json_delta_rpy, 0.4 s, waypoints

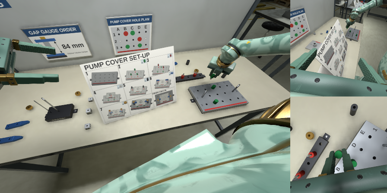R 391 -624 936, 19 -29 -94, -86 -51 -2, 18. L 468 88 1200, 5 -90 -44, -100 -1 -9, 110. Base. Camera 123 -33 1390, 53 -26 -80, -44 -90 0

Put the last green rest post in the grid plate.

{"right": {"position": {"x": -119.2, "y": -2.8, "z": -1.1}, "rotation": {"roll": 0.2, "pitch": 0.5, "yaw": -0.1}, "grip": 0.00}, "left": {"position": {"x": 0.7, "y": 0.6, "z": -0.4}, "rotation": {"roll": 0.0, "pitch": 0.0, "yaw": 0.1}}, "base": {"forward": -0.1, "left": 0.1, "turn_left": 0.0}}
